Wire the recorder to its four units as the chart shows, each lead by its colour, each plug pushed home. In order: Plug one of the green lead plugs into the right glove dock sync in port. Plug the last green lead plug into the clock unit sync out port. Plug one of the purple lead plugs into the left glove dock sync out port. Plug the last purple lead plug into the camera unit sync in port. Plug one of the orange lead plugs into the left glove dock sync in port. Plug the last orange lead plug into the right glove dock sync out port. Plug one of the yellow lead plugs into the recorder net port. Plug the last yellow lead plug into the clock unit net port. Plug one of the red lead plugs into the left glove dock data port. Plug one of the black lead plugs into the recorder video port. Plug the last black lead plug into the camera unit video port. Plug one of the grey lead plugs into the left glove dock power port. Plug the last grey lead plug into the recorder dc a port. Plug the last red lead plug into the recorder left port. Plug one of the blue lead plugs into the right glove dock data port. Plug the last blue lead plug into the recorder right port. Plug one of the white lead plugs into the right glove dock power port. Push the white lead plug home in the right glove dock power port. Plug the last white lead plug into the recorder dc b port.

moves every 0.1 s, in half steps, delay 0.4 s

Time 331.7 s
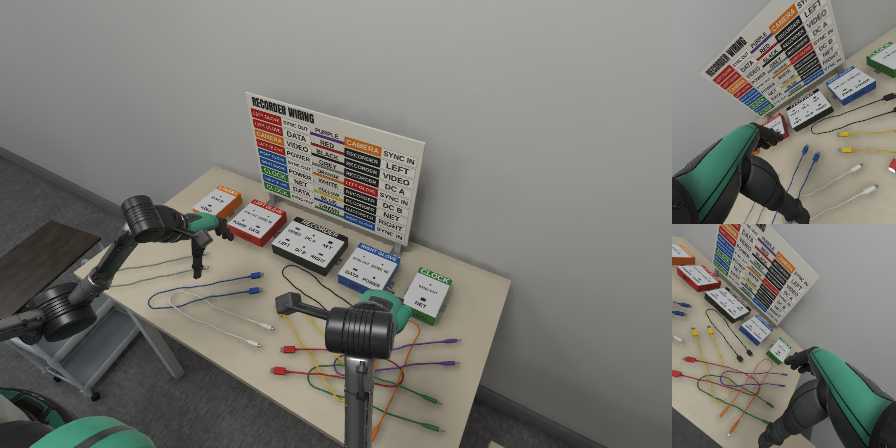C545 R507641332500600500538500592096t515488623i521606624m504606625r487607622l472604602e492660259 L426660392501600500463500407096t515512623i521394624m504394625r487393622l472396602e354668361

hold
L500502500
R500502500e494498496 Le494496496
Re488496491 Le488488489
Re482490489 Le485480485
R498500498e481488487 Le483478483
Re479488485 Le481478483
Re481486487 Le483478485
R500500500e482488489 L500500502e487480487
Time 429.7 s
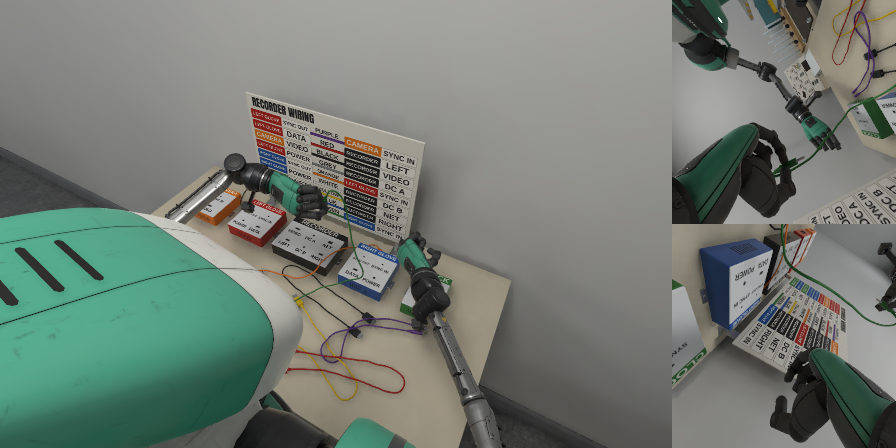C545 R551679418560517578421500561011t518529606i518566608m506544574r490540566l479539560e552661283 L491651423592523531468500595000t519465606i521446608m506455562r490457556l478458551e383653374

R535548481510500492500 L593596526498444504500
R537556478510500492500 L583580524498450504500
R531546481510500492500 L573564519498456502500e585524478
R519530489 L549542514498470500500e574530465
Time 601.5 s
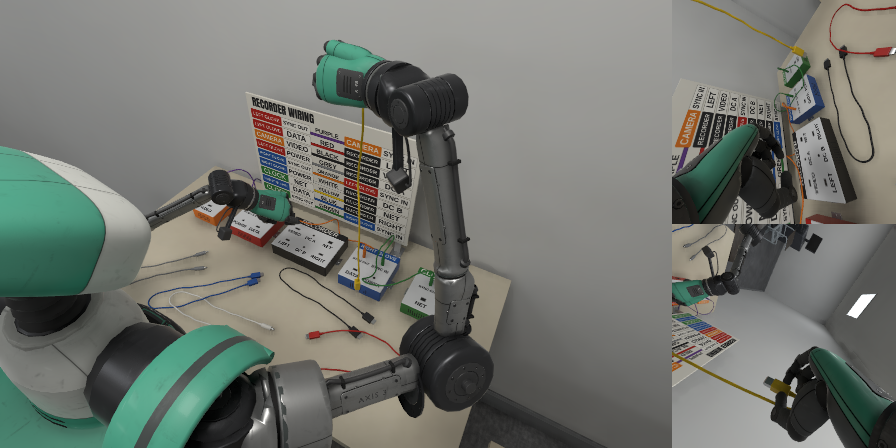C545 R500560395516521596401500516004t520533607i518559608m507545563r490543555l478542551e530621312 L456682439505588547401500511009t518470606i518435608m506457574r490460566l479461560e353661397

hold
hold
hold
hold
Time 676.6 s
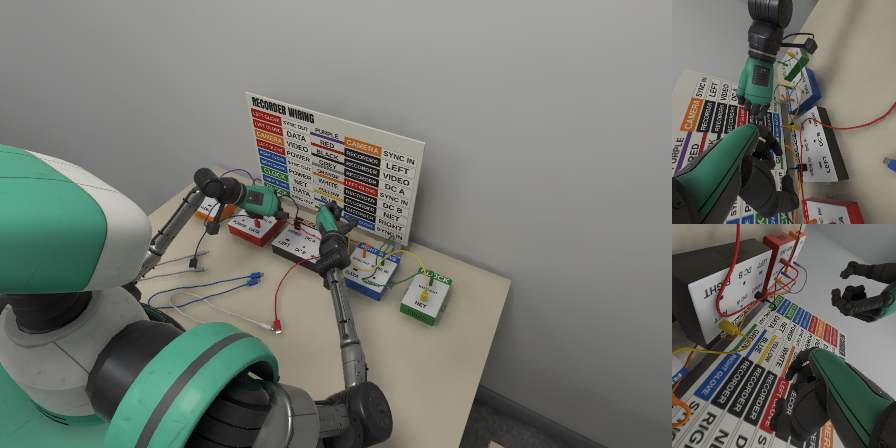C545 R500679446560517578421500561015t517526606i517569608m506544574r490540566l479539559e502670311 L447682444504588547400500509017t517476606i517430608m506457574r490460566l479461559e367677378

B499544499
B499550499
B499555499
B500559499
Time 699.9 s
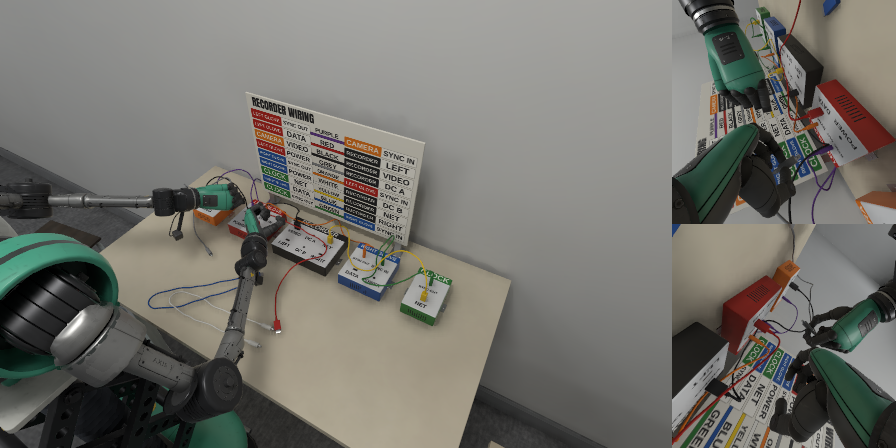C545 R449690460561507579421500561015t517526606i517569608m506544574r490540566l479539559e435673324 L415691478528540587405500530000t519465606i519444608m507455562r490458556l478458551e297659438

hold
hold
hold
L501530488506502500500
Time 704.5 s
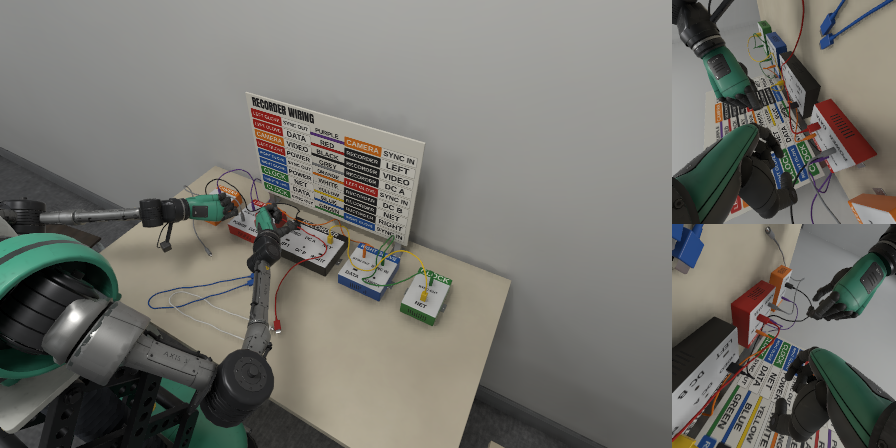C545 R459687451559527576421500561015t517526606i517569608m506544574r490540566l479539559e453656318 L409689463518553583403499523011t517471607i518434608m506457573r490459564l478461557e294666431

L487478477462492502500l500500501
hold
hold
hold
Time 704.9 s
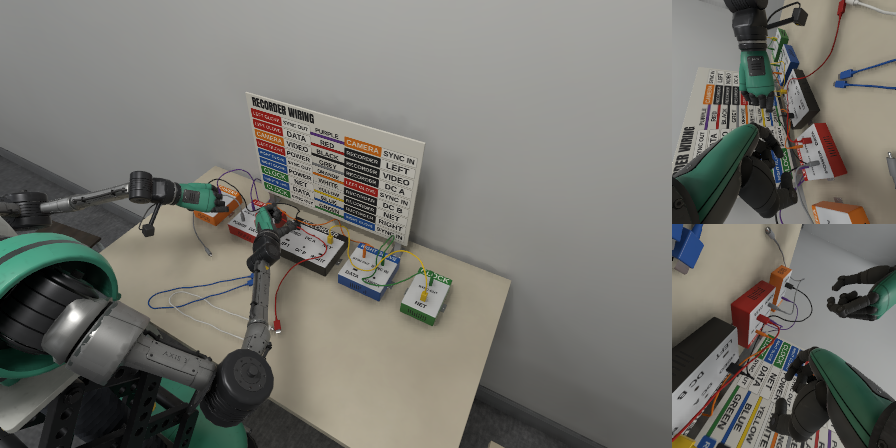C545 R459687451559527576421500561015t517526606i517569608m506544574r490540566l479539559e453656318 L404684455507582556401500513011t517471607i518434608m506457574r490459565l479461559e296664433

hold
hold
B500494500
B500485500
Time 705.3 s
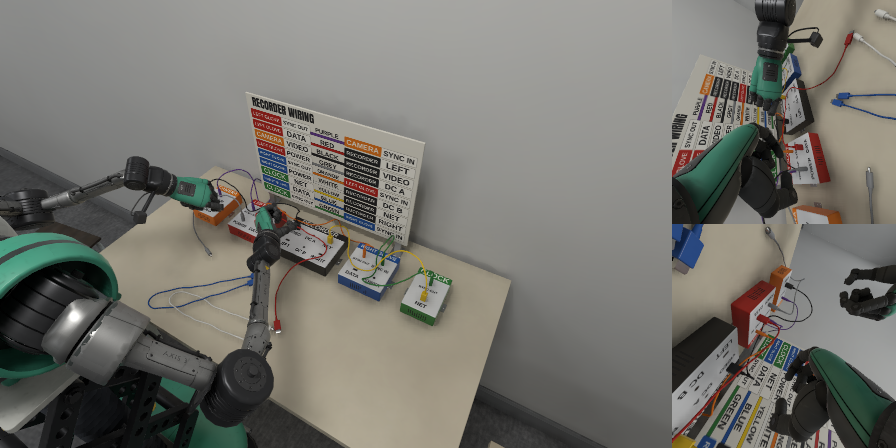C545 R459687451559527576421500561015t517526606i517569608m506544574r490540566l479539559e453656318 L403682452506588547401500511011t517471607i518434608m506457574r490460566l479461560e297664434

B500473501
R508502494 B500463501
L508500494 B499455501
B499450501
B500446501
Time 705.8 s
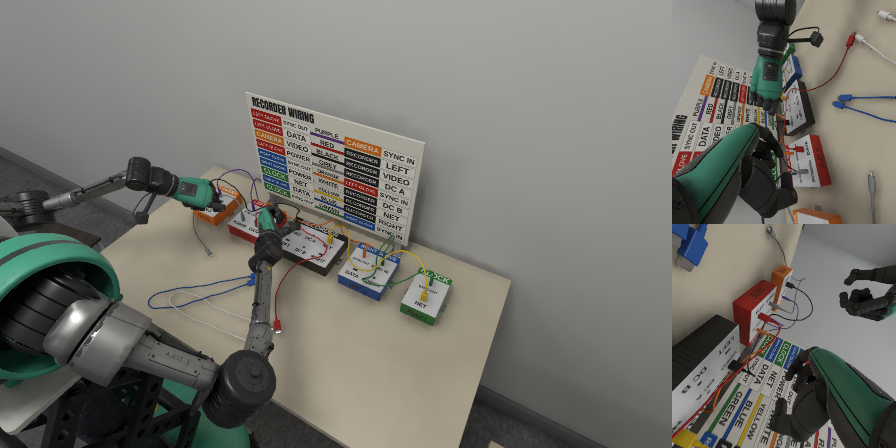C545 R462687449559527576421500561015t517526606i517569608m506544574r490540566l479539559e457656315 L407682450506588546401501511011t517471607i518434608m506457574r490460566l479461560e301664431

L498498500 B500446501
B499449501
B499454501
B500460501
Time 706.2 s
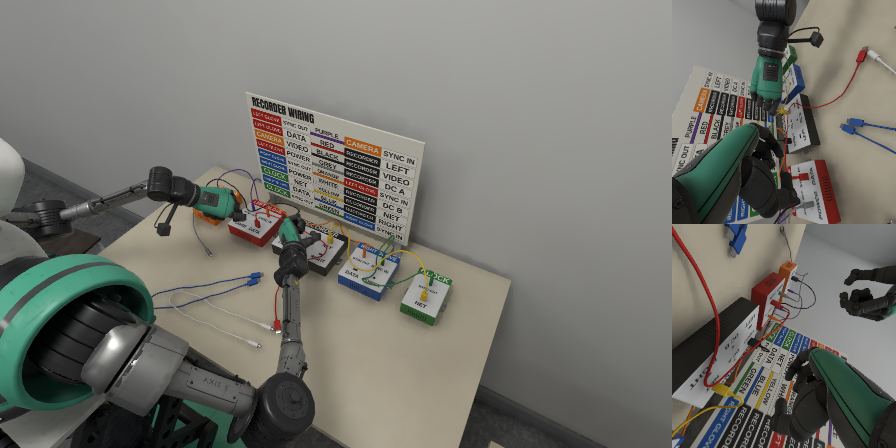C545 R478687440559527576421500561015t517526606i517569608m506544574r490540566l479539559e470656308 L422682441505588547401501511011t517471607i518434608m506457574r490460566l479461560e314664423

L496500502500500500500 B500470501
B500482500
hold
hold
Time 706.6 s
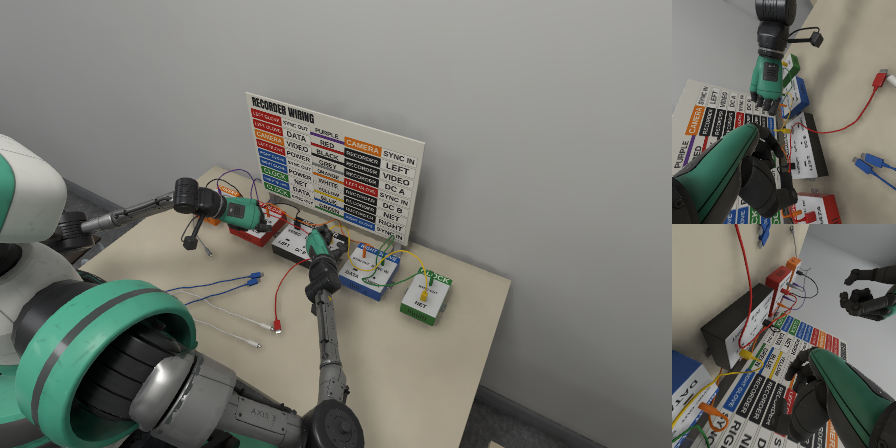C545 R495687430558527576421500561015t517526606i517569608m506544574r490540566l479539559e488656298 L440682431505588547401500510011t517471607i518434608m506457574r490460566l479461560e331664413

hold
L498498500
hold
hold
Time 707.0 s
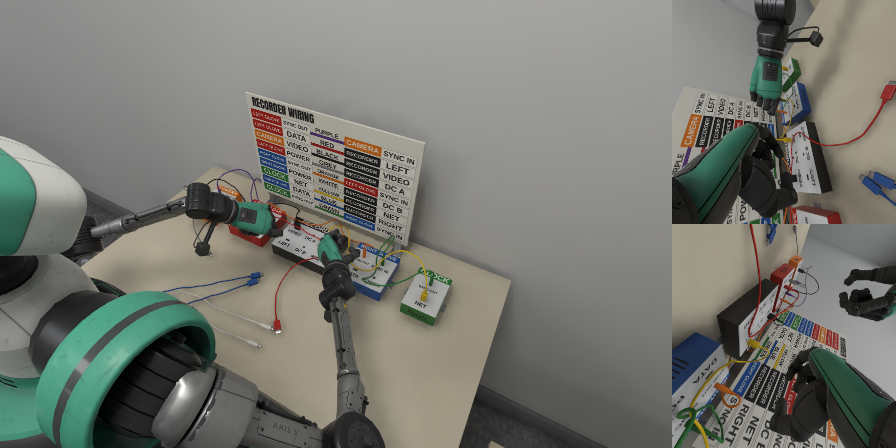C545 R500687427558527577420500561015t517526606i517569608m506544574r490540566l479539559e495656294 L445683428505588547401500510011t517471607i518434608m506457574r490460566l479461560e339664409

R500500500
hold
hold
hold
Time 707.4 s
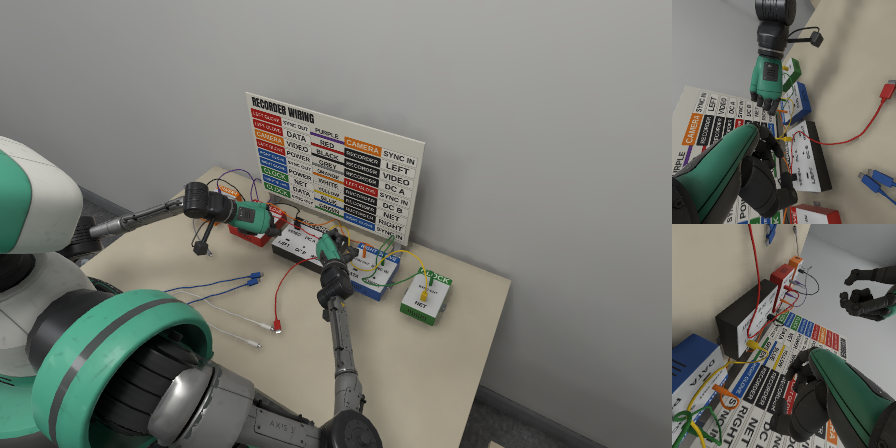C545 R501687427558527576421500561015t517526606i517569608m506544574r490540566l479539559e495656294 L445682428505588547401500510011t517471607i518434608m506457574r490460566l479461560e339664409

L457512522486482499500t500501499i500499500
L412524546470466501500
L385532561462456498500t500501500
L383532561460454494500
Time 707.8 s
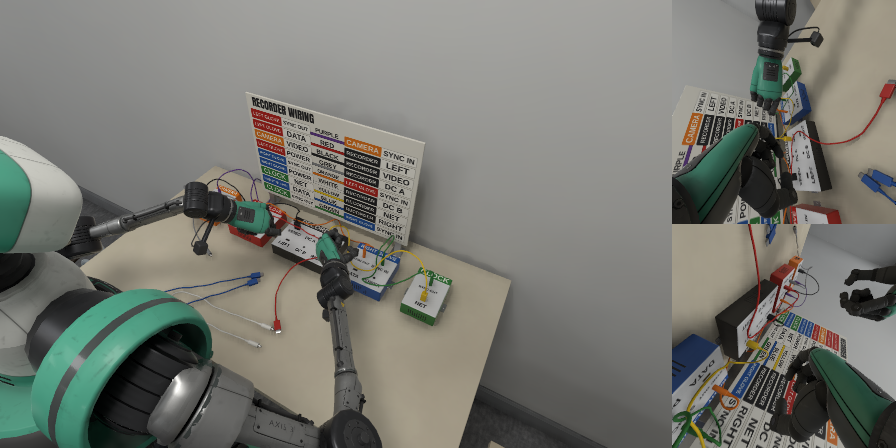C545 R500687427558527576421500561015t517526606i517569608m506544574r490540566l479539559e495656294 L444682428505588547401500510011t517471607i518434608m506457574r490460566l479461560e339664409

L385534559462454492500
L387536559462456490500
L389542559464456488500
L389550557467456485500
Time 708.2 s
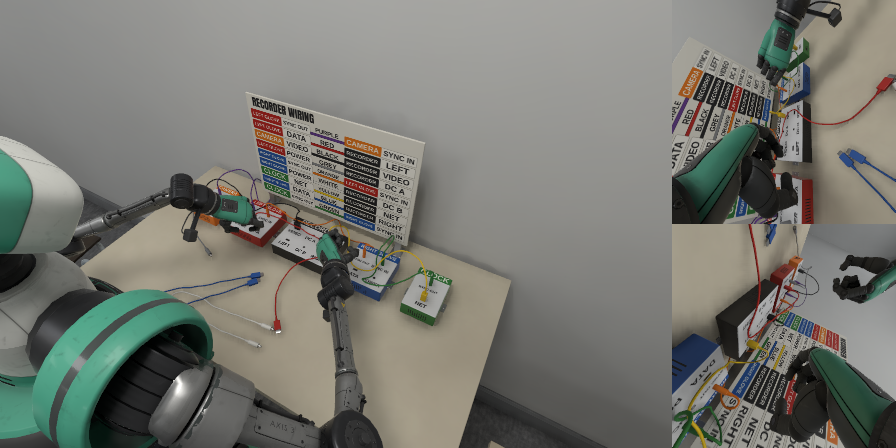C545 R500687427558527576420500561015t517526606i517569608m506544574r490540566l479539559e495656294 L424688438497597525402501483012t517472606i518433608m506457574r490460566l479461560e323663406

L402568550471462485500
L416586542477468485500
L443596530484478489500
L467590517492486494500
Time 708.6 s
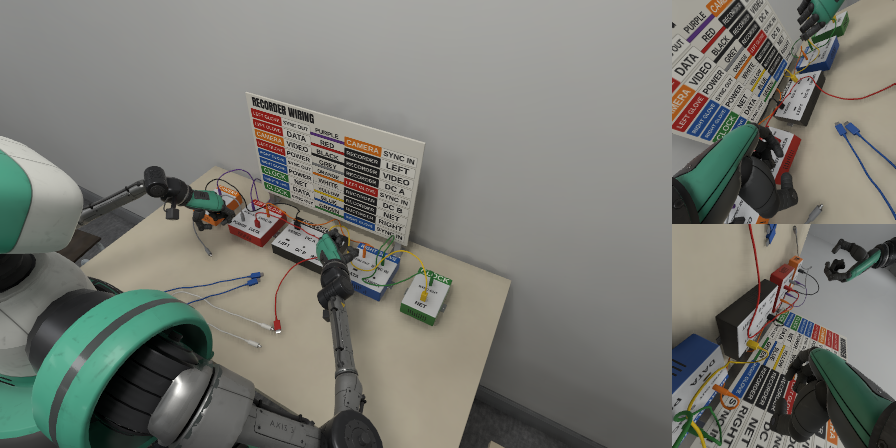C545 R500687427558527576420500561015t517526606i517569608m506544574r490540566l479539559e495656294 L405696448500600501410500456012t517472607i518433608m506457574r490460566l479461560e311661402

L488558507
L496522502500498500500
hold
hold
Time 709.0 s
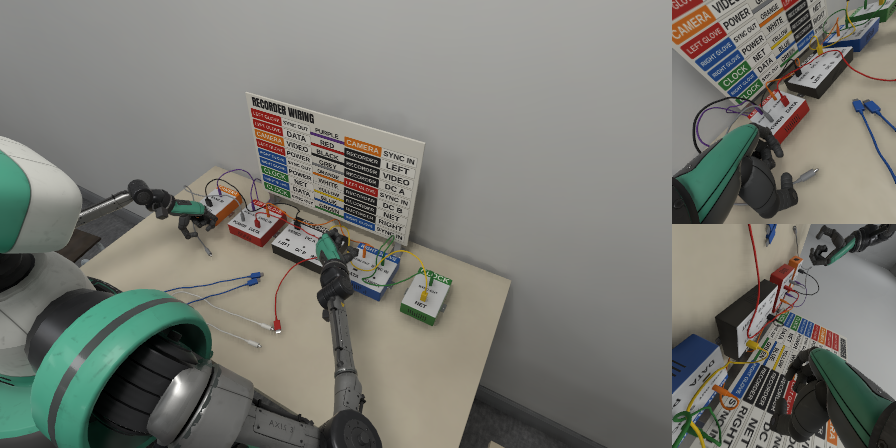C545 R500687427558527576421500561015t517526606i517569608m506544574r490540566l479539559e495656294 L390715456511598486421500438012t517472607i518433608m506457574r490460566l479461560e302662394

L507524488
L513546481
L513552481
L509538488
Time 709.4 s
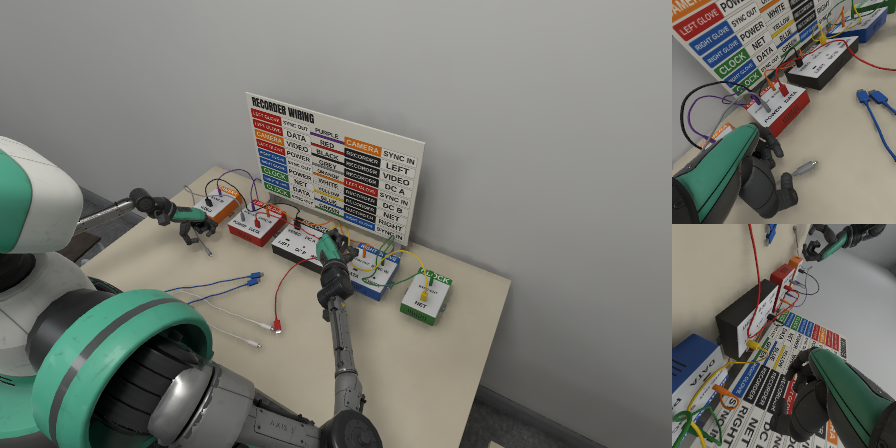C545 R500687427558527576421500561015t517526606i517569608m506544574r490540566l479539559e495656294 L389718456511598486422500438012t517472607i518433608m506457574r490460566l479461560e302663393

L504526492
L500518498
L500510500
hold
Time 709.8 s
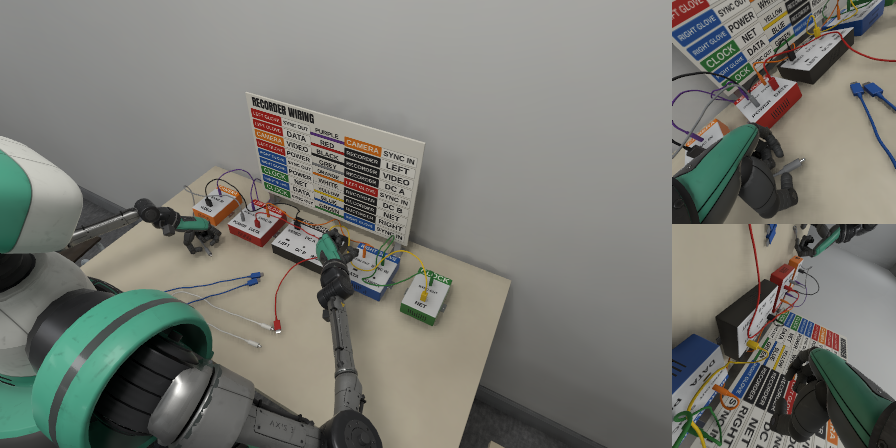C545 R500687427558528576421500561015t517526606i517569608m506544574r490540566l479539559e495656294 L391727453511598486422500438012t517472607i518433608m506457574r490460566l479461560e304666391

hold
Lt500495500i500505500
hold
Li500505500
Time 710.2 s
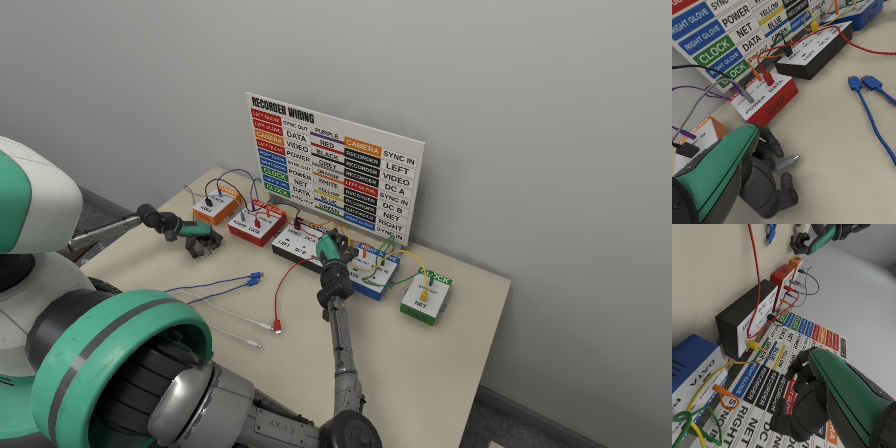C545 R500687427558527576421500561015t517526606i517569608m506544574r490540566l479539559e495656294 L391729452511599487422500438012t517472606i518433608m506457574r490460566l479461560e305666390

Li500505500
Li500505500
Lt500499500i500505500
Lt500498500i500505500
Lt500497500i500505500
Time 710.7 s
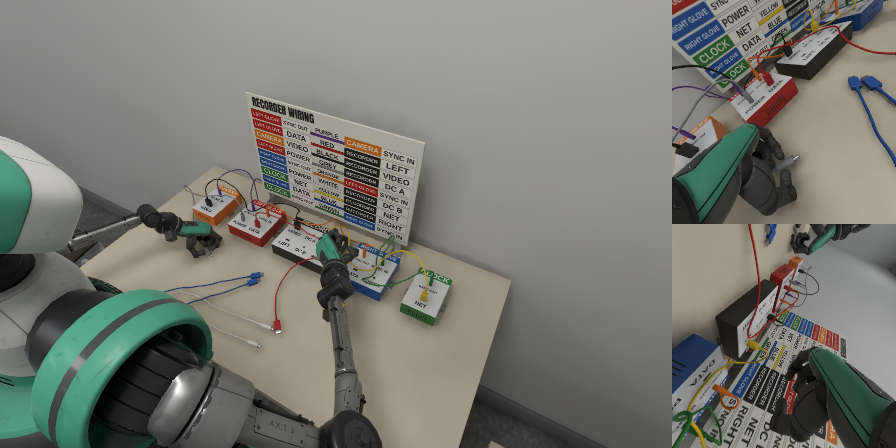C545 R500687427558527576421500561015t517526606i517569608m506544574r490540566l479539559e495656294 L391729452511599487422500438006t517468606i518437608m506457574r490460566l479461560e305666390

L500500500t501500500i500501500
L500494500t501498498i501503498m500500499r500500499l500500499
L498488500t501495497i501505496m500500497r500500497l501500497
L500482500t500494497i501506496
